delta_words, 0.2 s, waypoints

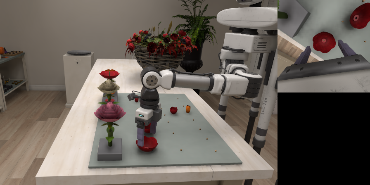R 47 410 683, 0 100 0, 48 0 88, 91. Base. Camera 1381, 1 33 94, 100 -4 0

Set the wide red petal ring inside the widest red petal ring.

R down 6 away 2
